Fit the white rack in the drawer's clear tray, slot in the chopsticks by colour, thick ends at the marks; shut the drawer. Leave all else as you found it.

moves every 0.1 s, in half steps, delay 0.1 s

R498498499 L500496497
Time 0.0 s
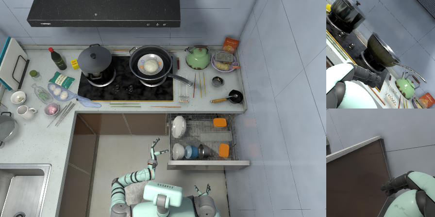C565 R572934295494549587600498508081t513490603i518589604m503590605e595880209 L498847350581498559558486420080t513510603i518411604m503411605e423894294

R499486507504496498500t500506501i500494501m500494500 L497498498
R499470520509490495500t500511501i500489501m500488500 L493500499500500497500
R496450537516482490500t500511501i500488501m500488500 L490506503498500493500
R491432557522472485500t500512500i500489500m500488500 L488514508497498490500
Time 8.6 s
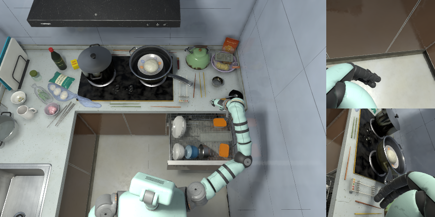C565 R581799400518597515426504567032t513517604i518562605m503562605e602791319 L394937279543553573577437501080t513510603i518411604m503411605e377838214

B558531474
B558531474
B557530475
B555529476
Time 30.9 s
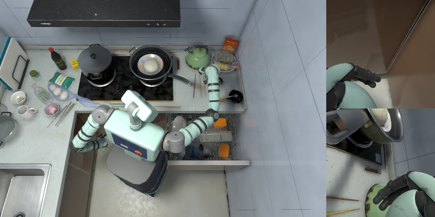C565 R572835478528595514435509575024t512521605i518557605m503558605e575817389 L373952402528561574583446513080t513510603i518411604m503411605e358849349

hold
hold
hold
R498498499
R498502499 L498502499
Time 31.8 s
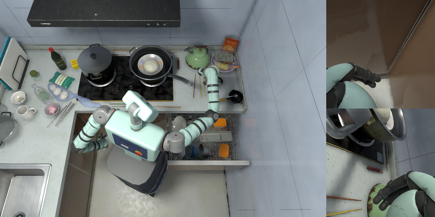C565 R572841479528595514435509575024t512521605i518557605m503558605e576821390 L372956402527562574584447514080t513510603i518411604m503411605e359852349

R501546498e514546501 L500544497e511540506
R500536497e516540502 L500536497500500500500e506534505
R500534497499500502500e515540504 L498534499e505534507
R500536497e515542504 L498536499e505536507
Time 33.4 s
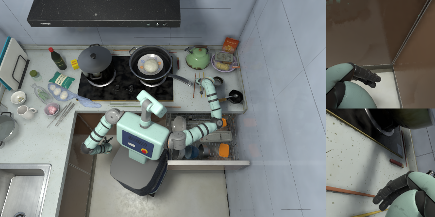C565 R573872479529595514435509576024t512521605i518557605m503558605e591855391 L373988402527562574583447514080t513510603i518411604m503411605e364882355

hold
hold
hold
Rt500499500i499502500m500499499
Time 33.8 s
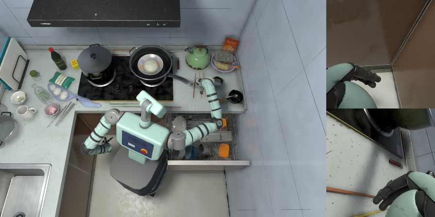C565 R572871478529595514435509576024t512521605i518557605m503558605e591854391 L373988402527561574584447514080t513510603i518411604m503411605e365882354

Rt500492501i499511502m500491493
Rt500481501i497522501m501484481
Rt500473499i496526499m502481466
Rt500476498i496520497m501489467
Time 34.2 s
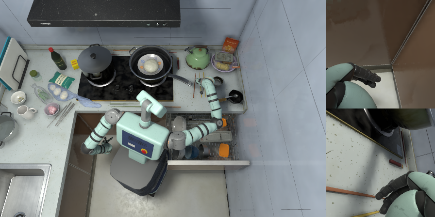C565 R572871478529595514435509575038t512509606i516573607m504544592e591854391 L373988402527561574584447514080t513510603i518411604m503411605e365882354

Ri498511497m500496479
Rm501499491
Rm500500496
hold
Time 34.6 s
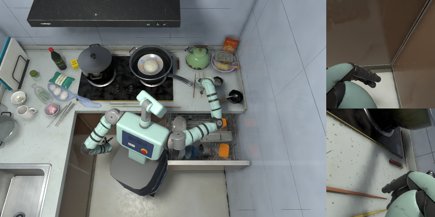C565 R572871478529595514435509575060t512490603i513587604m505536564e591854391 L373988402527561574584447514080t513510603i518411604m503411605e365882354

R497498500502498501500t500508501i499496501m500500499
R495502509500492503500t500511498i499491497
R492506517498482506500t501514492i500488491
R490516523494470511500t500513487i500490488
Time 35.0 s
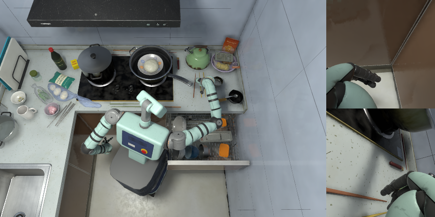C565 R572872480526595515431508572047t512499603i512579605m505537562e591855392 L373988402527561574584447514080t513510603i518411604m503411605e365882354

R486526524490460515500t500510489i500491489
R484534520492454517500t501511493i501490494
R482536516493450515500t501510497i501490497
R481536511494452513500t501511499i501491499
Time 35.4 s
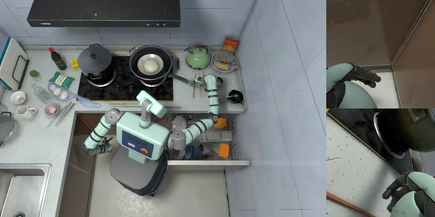C565 R568879485510598515411502546025t513513591i513565592m505537562e585857401 L373988402527561574584447514080t513510603i518411604m503411605e365882354

R482534506496458512500t501510500i501489500
R486526504497468508500i501495500
R489522501496478505500i501495500
R493518499498486503500i500499500
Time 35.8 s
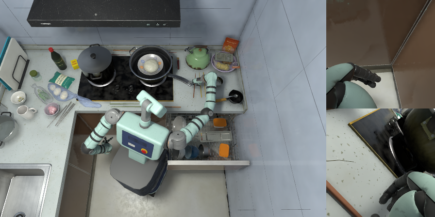C565 R564886487498599512402496518010t514524591i515555592m505537562e577858410 L373988402527561574584447514080t513510603i518411604m503411605e365882354

R496514499499494502500t499496499i500496499m500500499
R498506499500498500500t500498500i500498500m500500501
Rt500501500i500499500m500500501
Rt500502499i500498499m500501500
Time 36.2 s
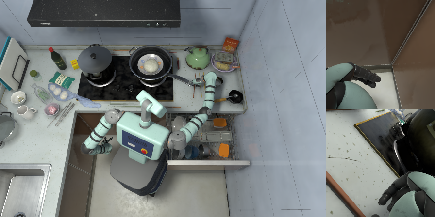C565 R564889487496599511401494513009t514523590i515553592m505536562e574859413 L373988402527561574584447514080t513510603i518411604m503411605e365882354

Rt500502500i500499500m500501500
Rt500501500i500498500
Rt500500501i500500501
R498496496t500501500i500499500
Rt500502500i500501500m500499500
hold
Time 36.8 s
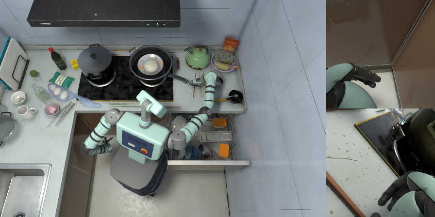C565 R564889487496599511401495514007t514525591i515552592m505537562e574859412 L373988402527561574584447514080t513510603i518411604m503411605e365882354

R500498497t500501500
hold
hold
R500504497
R500516497
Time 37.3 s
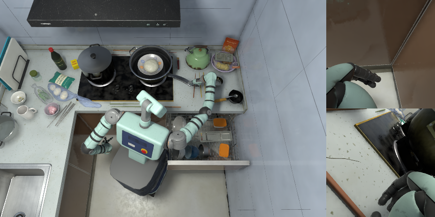C565 R564890487496599511401495514005t514527591i515553592m505536562e574859412 L373988402527561574584447514080t513510603i518411604m503411605e365882354

R500522497
R500522497
R498518499
R498514499
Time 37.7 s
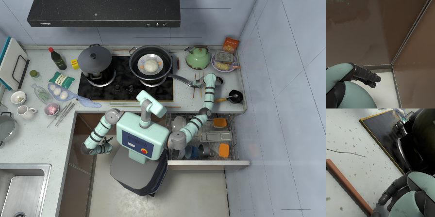C565 R564895487496599511401494514005t514527591i515553592m505536562e574861412 L373988402527561574584447514080t513510603i518411604m503411605e365882354

R500508497
R500504497
hold
hold
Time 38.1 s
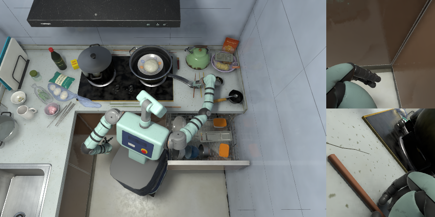C565 R564897487496599511401495514005t514527591i515553592m505536562e574863412 L373988402527561574584447514080t513510603i518411604m503411605e365882354

hold
hold
R498500499
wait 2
Rt500503500i500496500
R500500497t500504500i500495500
hold
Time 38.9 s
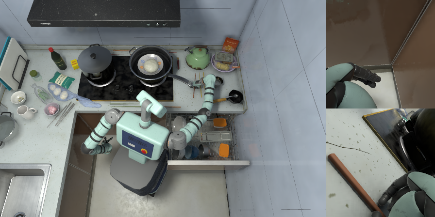C565 R564897487496599511401495514003t514528590i515551592m505536562e573863412 L373988402527561574584447514080t513510603i518411604m503411605e365882354

Rt500503500i500495500
Rt500503500i500495500
Rt500498500i500499500
Rt500500499i500499499
Rt501502498i501497498m500500498
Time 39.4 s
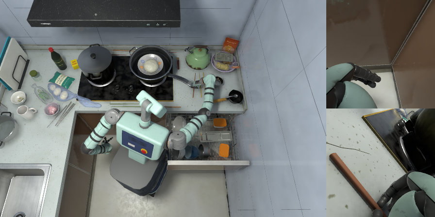C565 R564897487496599511401495514000t514530590i515547592m505536562e573863412 L372988402527561574584447514080t513510603i518411604m503411605e365882354

Rm500500497
R500500497t501503499
Rm500500497
Rm500500497
hold
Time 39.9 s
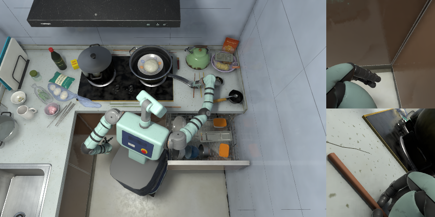C565 R564898487496599511401495514000t515530590i516546591m505536559e573863412 L373988402527561574584447514080t513510603i518411604m503411605e365882354

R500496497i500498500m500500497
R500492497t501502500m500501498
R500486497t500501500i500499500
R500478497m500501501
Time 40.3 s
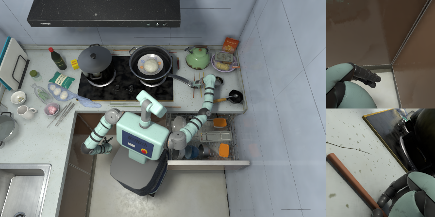C565 R564897487496599511401495514000t515530590i516546591m505537555e574863412 L373988402527561574584447514080t513510603i518411604m503411605e365882354

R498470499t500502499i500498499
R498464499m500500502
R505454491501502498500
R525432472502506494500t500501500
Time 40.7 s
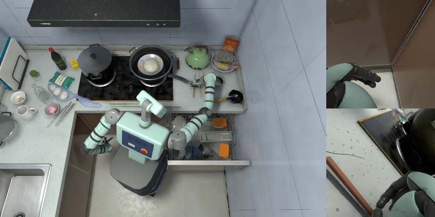C565 R564892487496599511401495514000t515531590i516545591m505537556e574860412 L373988402527561574584447514080t513510603i518411604m503411605e365882354

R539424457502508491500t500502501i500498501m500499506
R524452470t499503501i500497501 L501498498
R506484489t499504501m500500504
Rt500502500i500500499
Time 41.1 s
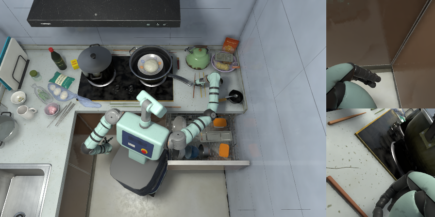C565 R570879481501599513402499518000t515533590i516544592m505536561e581856406 L373988402527561574584447513080t513510603i518411604m503411605e365882354

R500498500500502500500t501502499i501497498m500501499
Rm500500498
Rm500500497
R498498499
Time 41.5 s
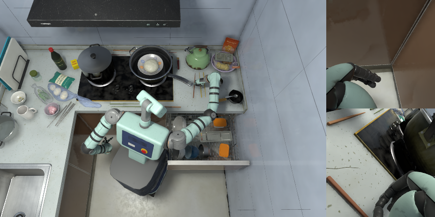C565 R570879481501599513402499519000t515534591i516543592m505537561e581855406 L373988402527561574584447514080t513510603i518411604m503411605e365882354

R492510507499498502500t500500499i500500499m500500499
R486522514500496503500t500496500i499505500m500500502
R481528518499496504500t500493500i499509500m500500503
R481528518498496503500i499508500
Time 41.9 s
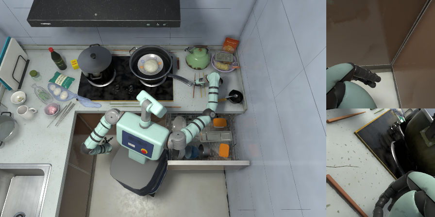C565 R568882483500599513402498517000t515533590i516544591m505537560e579857408 L373988402527561574584447514080t513510603i518411604m503411605e365882354

R482528519499496502500i499505500
R483528518500496503500
R488526508
R496524502
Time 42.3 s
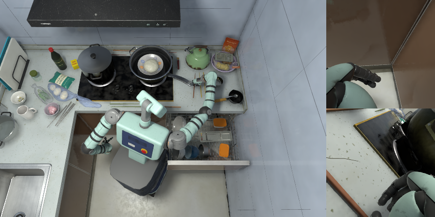C565 R564889488497599511401495514005t515527590i515552591m505537562e574858413 L373988402527561574584447514080t513510603i518411604m503411605e365882354

R498524499
R500522497500500500500
R500516497
R500510497
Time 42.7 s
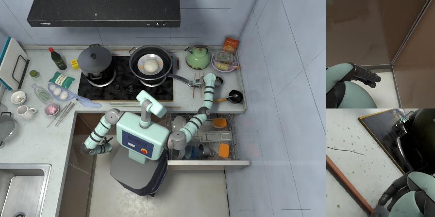C565 R564895488496599511401495514005t515527590i515552591m505537562e572861413 L373988402527561574584447514080t513510603i518411604m503411605e365882354

R500506497
R500504497
hold
hold
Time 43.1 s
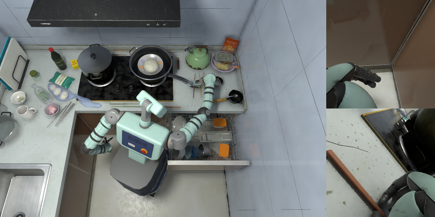C565 R564897488496599511401495514005t515527590i515552591m505537562e572862413 L373988402527561574584447514080t513510603i518411604m503411605e365882354

Rt500503500i500498500
Rt500505500i500495500
Rt500505500
Ri501495500
Rt500500501i501495500
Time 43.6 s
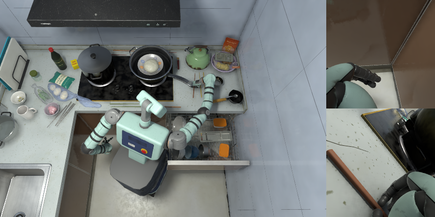C565 R564897488496599511401495514000t515531590i515548592m505537562e572862413 L373988402527561574584447514080t513510603i518411604m503411605e365882354

R500500497t500500499i500499499
Rt500502498i500498498m500500498
Rm500500497
Rt501504499i501497499
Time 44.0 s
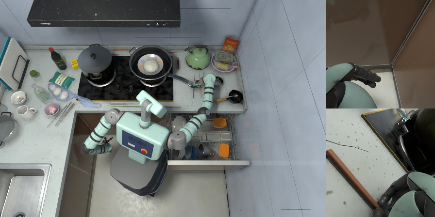C565 R564898488496599511401495514000t514531590i516547591m505537561e572862413 L373988402527561574584447514080t513510603i518411604m503411605e365882354

R498500499m500500497
hold
hold
Rt500503499m500500497
hold
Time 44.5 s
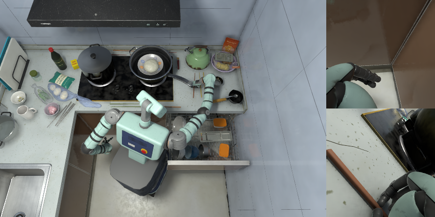C565 R564898488496599511401495514000t515531590i516547591m506537558e572862413 L373988402527561574584447514080t513510603i518411604m503411605e365882354

hold
R500494497
R500490497t501502499m500501499
R500480497m500501500
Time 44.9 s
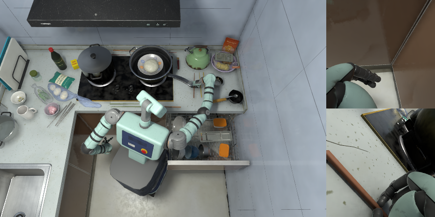C565 R564897488496599511401495514000t515531590i516547591m506537555e572862413 L373988402527561574584447514080t513510603i518411604m503411605e365882354

R498468496i500498499
R497462498t500502499m500500501
R498464499
R500478497m500499501
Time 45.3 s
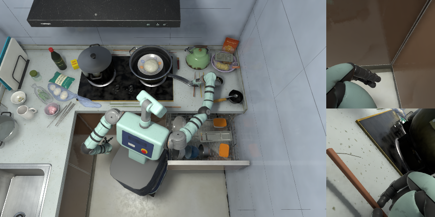C565 R564891488497599511401495514000t515531590i516547591m506538555e573860413 L373988402527561574584447514080t513510603i518411604m503411605e365882354

hold
R500496497
Rm500500501
R500492497
R505476494
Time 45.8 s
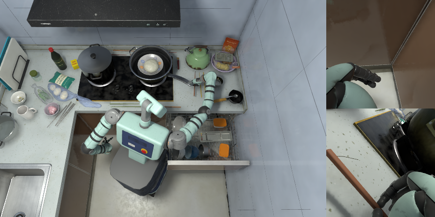C565 R564890488496599511401495514000t515531590i516547591m506537556e573858414 L373988402527561574584447514080t513510603i518411604m503411605e365882354

R516456487501502498500
R522438472502506494500
R528428458503512487500
R524428450504516483500
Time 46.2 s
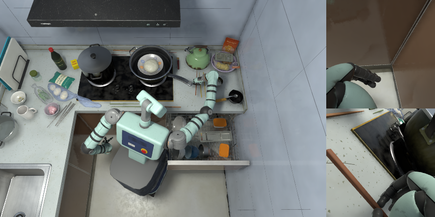C565 R567881485499599512401497516000t515531590i516547591m506537557e577855411 L373988402527561574584447514080t513510603i518411604m503411605e365882354

R519434444505520481500
R514442437503524480500
R514448432503528477500
R514454422502528476500
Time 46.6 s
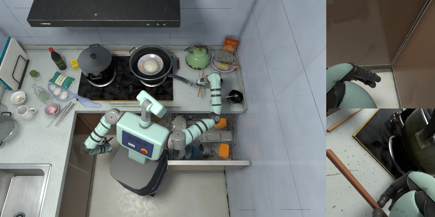C565 R572867473516598514406511531000t515531590i516547591m506537557e588851397 L373988402527561574584447514080t513510603i518411604m503411605e365882354

R513460413499530476500
R515472407497532478500
R517486401496532479500
R520504401495532481500
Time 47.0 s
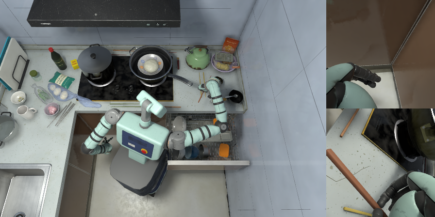C565 R576859455538592509419528552000t515531590i516547591m506537557e597843379 L373988402527561574584447514080t513510603i518411604m503411605e365882354

R522522402494532485500
R525538408496530489500
R527552414497530495500
R527560427497530498500
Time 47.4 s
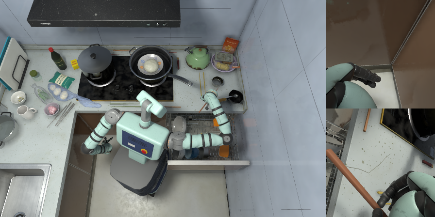C565 R582863433550586497438539569000t515531590i516547591m506537557e599836355 L373988402527561574584447514080t513510603i518411604m503411605e365882354

R527564437497528500500
R527564447499526504500
R526566454502524507500
R526572457505524509500
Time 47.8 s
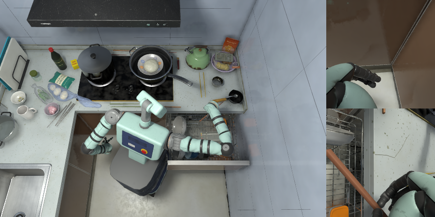C565 R588878418548586484455539580000t515531590i516547591m506537557e593824337 L373988402527561574584447514080t513510603i518411604m503411605e365882354

R530576460508524512500
R530582462512526514500
R532586464513526516500
R532588469516526518500
